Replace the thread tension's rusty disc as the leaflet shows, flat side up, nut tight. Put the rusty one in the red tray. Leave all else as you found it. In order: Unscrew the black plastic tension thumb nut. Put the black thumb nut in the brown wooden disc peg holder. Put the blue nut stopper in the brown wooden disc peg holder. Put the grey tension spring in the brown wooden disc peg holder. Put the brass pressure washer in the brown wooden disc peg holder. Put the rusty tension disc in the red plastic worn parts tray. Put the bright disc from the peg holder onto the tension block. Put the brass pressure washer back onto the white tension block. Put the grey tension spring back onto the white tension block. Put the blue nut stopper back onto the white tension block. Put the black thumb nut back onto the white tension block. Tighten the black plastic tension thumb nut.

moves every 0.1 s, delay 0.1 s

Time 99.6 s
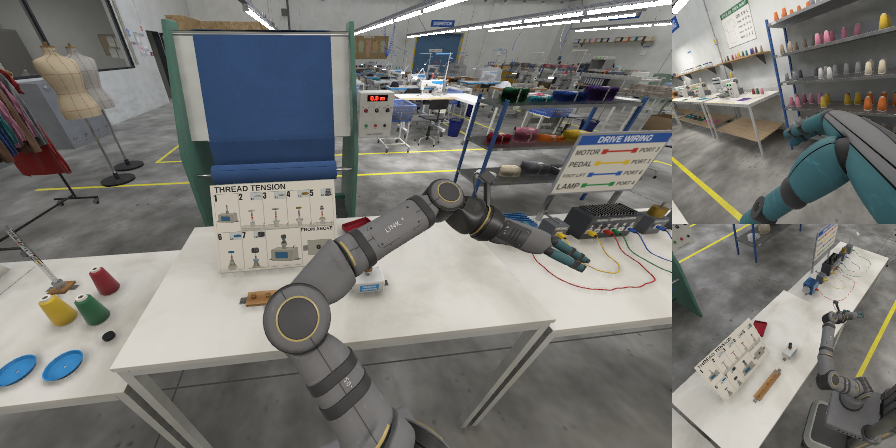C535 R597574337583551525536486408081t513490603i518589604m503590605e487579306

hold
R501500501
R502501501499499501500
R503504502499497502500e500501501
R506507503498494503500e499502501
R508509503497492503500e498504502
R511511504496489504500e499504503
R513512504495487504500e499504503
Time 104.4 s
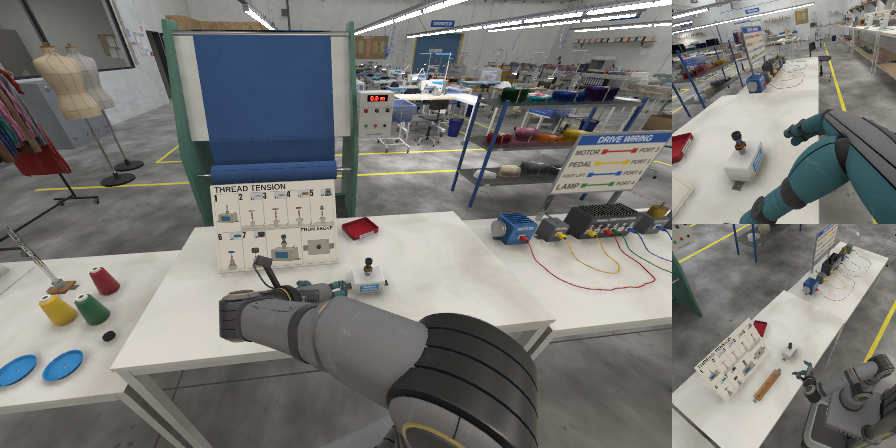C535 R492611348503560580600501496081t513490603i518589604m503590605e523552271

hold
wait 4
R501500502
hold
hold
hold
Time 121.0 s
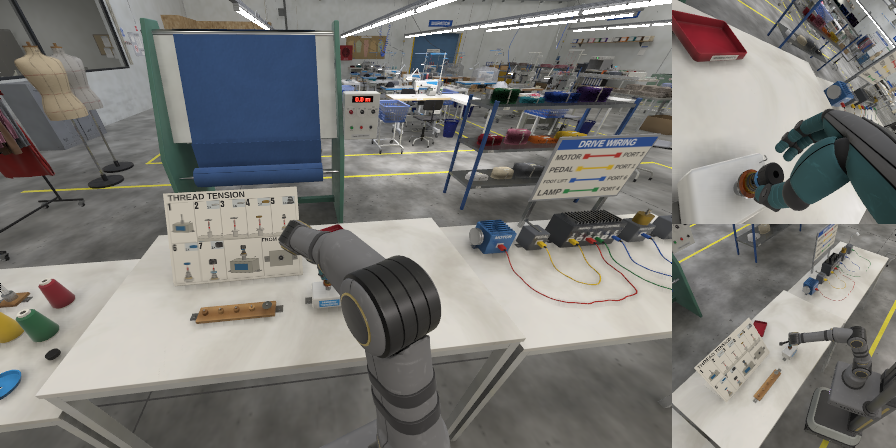C535 R498631379500600500575500566039t513512605i518564605m504564605e515557294

R520499503t500503500
R518500511
R510500518t500506499
R500500521
R489500519t503506499
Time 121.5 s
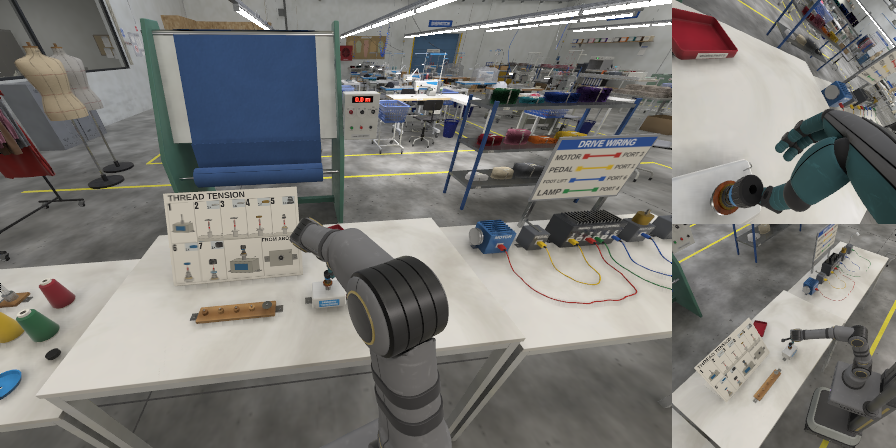C535 R503631383500600500575500566036t509515604i518564605m504564605e516558296

R481500512t505503500
R479500500t504499500
R483500490t503497501
R492500482t501496501
R501500480t499496501
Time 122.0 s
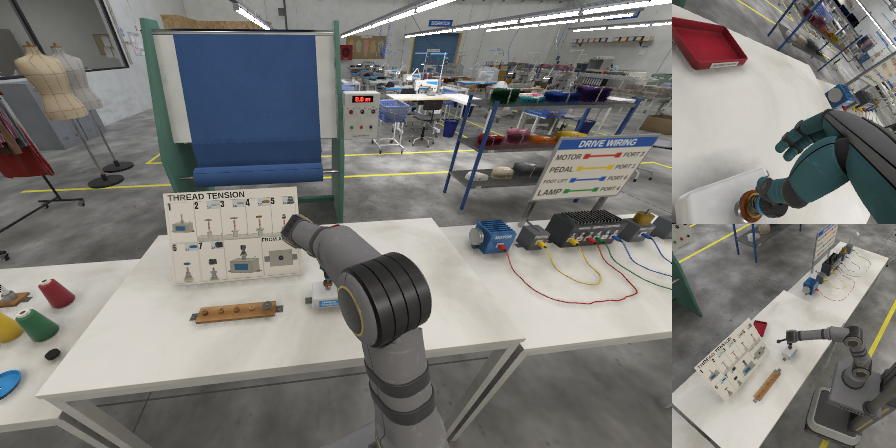C535 R497631382500600501575500566034t516517604i518564605m504564605e514559297

R512500483t498497500
R519500491t496499500
R522500502t496501500
R518500511t498503500
R509500518
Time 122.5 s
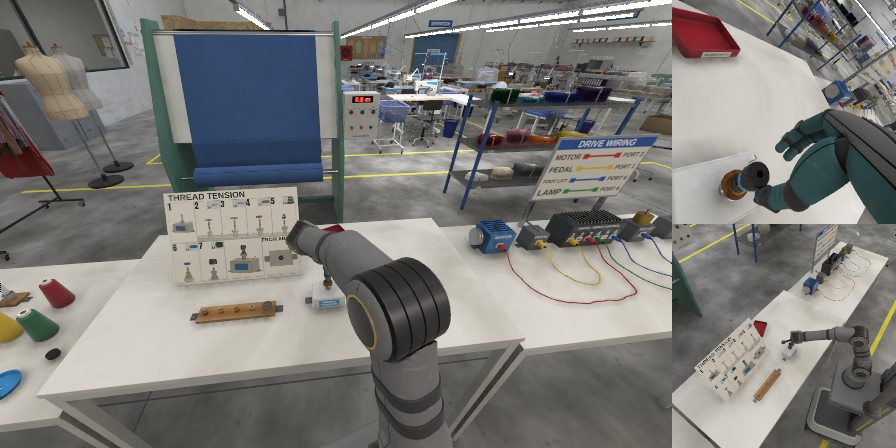C535 R502631379500600501575500566039t511512605i518564605m504564605e516557293

R499500520t501503500
R488500518
R481500511t503500500
R479501500t503498500
R481501488t502496500
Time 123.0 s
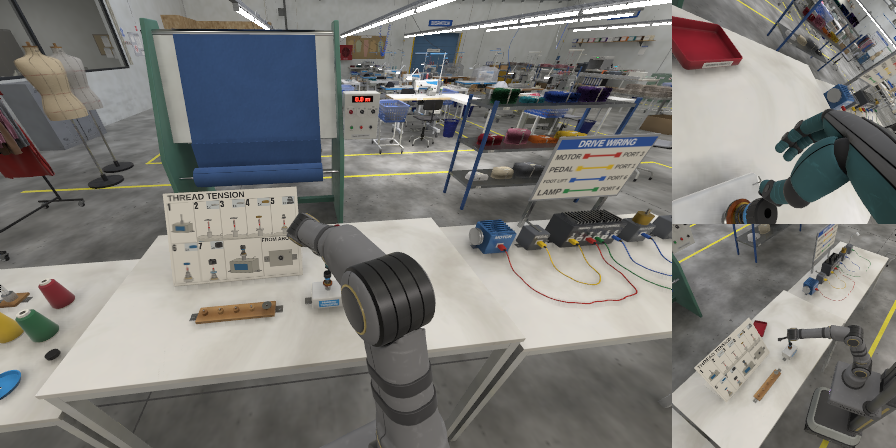C535 R500631385500600500575500566032t512519604i518564605m504564605e515559298

R486499478t500495500
R491498475t499495500
R496499482t498497500
Rt499499500
Rt499501500
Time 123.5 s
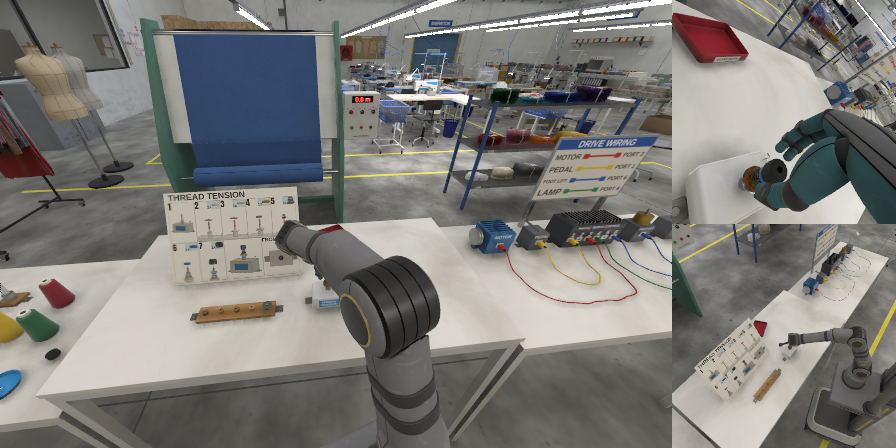C535 R495631378500600501575499566038t513513604i518564605m504564605e515557295

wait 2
Rt500504500i500496500m500495500
Rt500505500i500495500
Rm500494500
Rt500504500i500496500m500494500
Rt500503500i500496500m500494500
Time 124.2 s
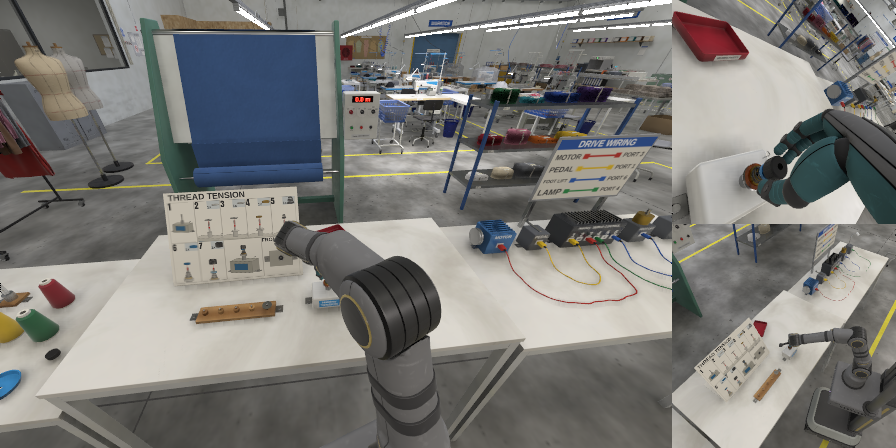C535 R495631378500600500575500566027t513519604i518559605m504558606e515557294

Rt500503500i500496500m500494500
Rt500504500i500495500m500494500
Ri500495500m500494499
Rt500504500i500495500m500500499
Rt500501500i500499500m500498499
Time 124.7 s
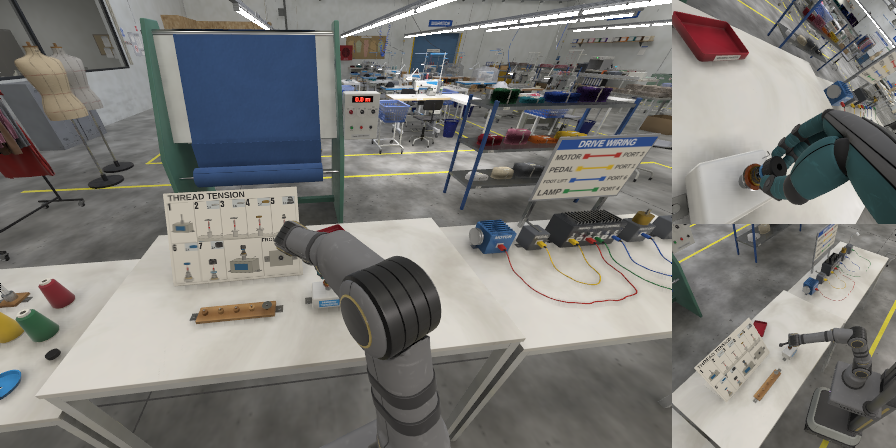C535 R495631378500600500575500566017t513522604i518553606m504551606e515557294

Rt500506499i500497499m500497499
Rt500507498i500496498m500495499
R500499500500492501500
R500499501499471501500t500508498i499495498m500495498
R500498500500459500500i499495499
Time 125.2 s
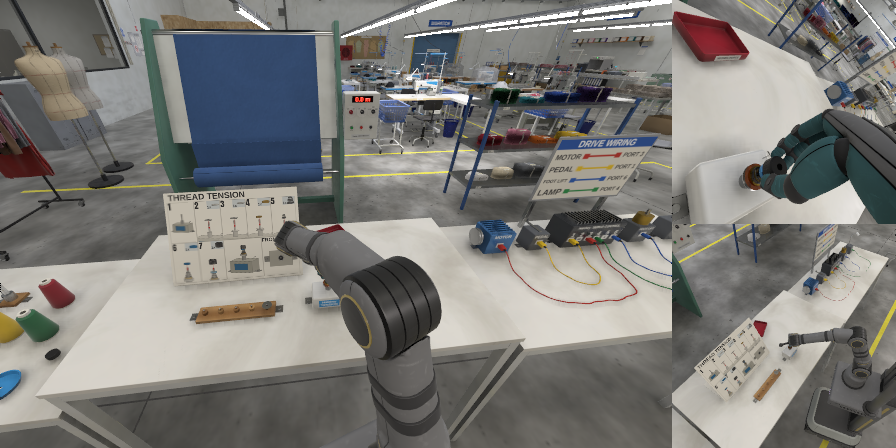C535 R495631378500600500572500570015t513524604i518552605m503551606e516556293

R500495500500466500500m500494498
R500491500t501509498i500494499
R500487500t501510497i500493498
R497485500t500507498i500495498m501495498
R490485498t500508498
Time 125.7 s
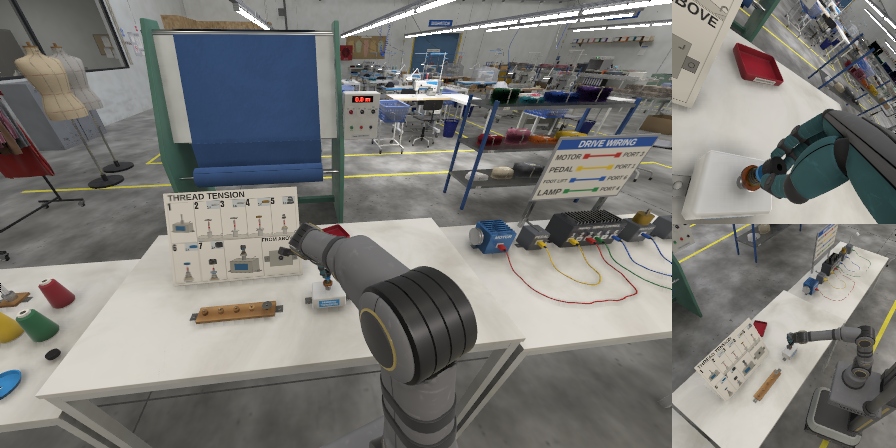C535 R495628378500600500543500590015t513524604i518552605m503550606e519554287

R477489496500499500500m501496498
R462498494
R450507491
R441513490500498500500
R437515489t500510498e474511517
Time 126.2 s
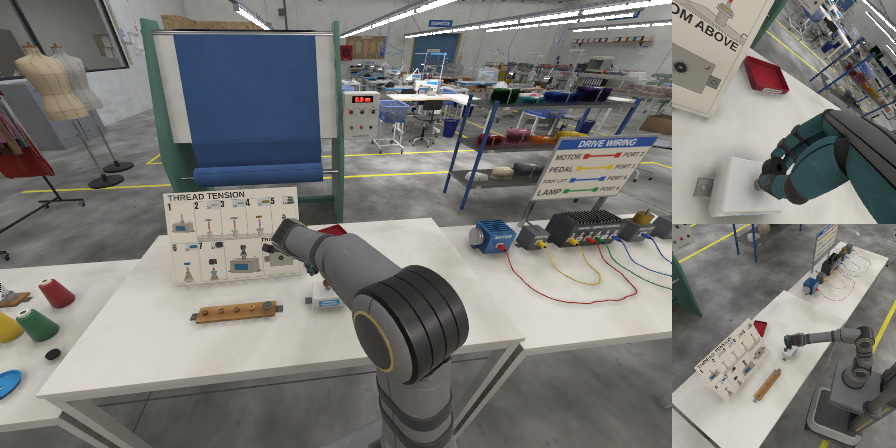C535 R481626375500600500542500591015t513523604i518552605m504550606e515556290

R436516488500498500500t500511498i499495499e470513517
R436516488500498500500t500512497i499494498m500495498
R436516488
R436516488500498501500
R436516489
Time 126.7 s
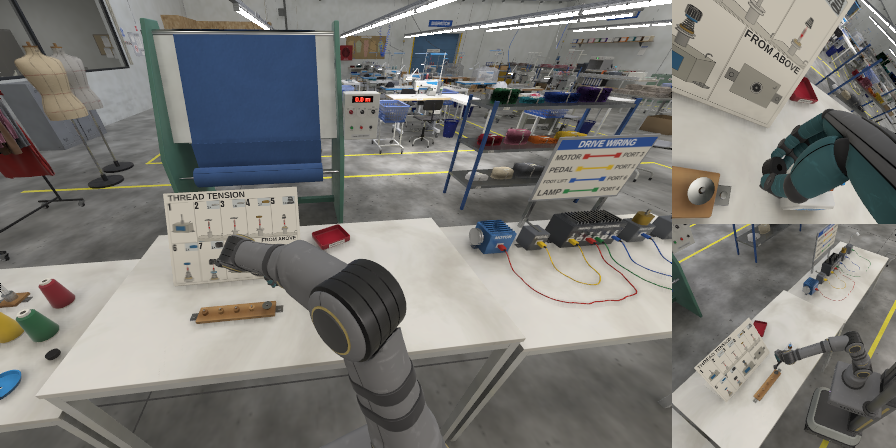C535 R457632371500600500540500592015t513524605i517552605m504550606e505561296

R439516489500498501500
R446517490
R457518492
R471519495501499500500
R484518497
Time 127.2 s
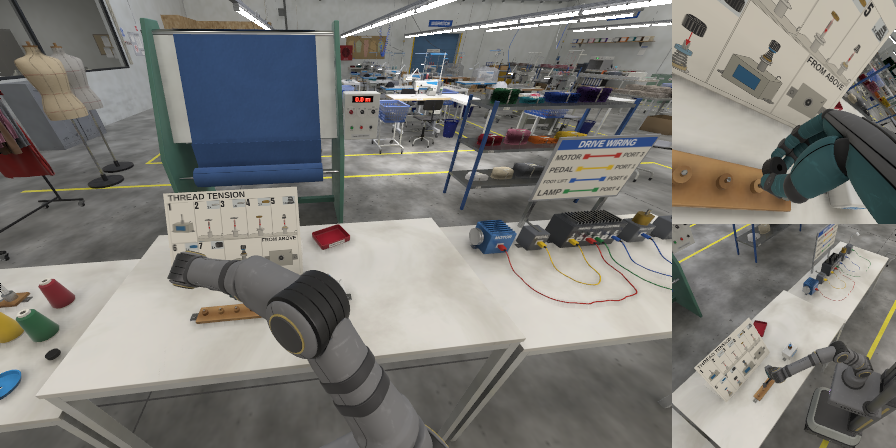C535 R431640366500600500538500592015t513524605i517552605m504550606e489574303

hold
R498505500t500508498i500496499m500496499
hold
hold
hold
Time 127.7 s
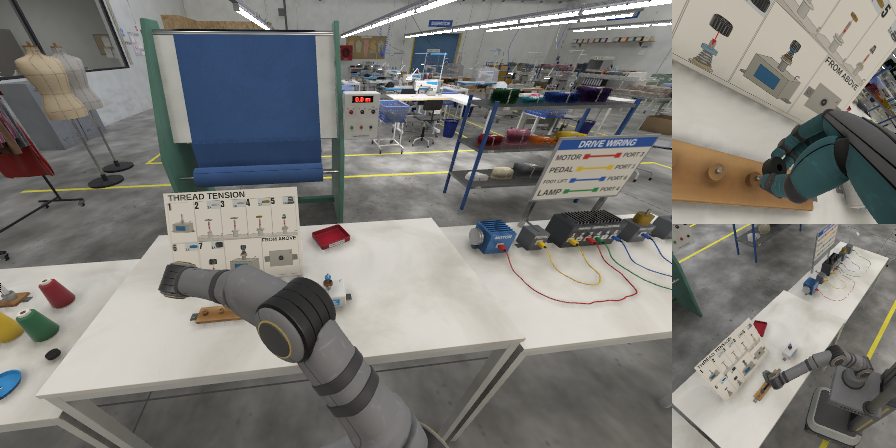C535 R428644366500600500538500593015t513524605i518552605m503550606e487576303

hold
hold
hold
R502499500
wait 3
R501505500
R502511499
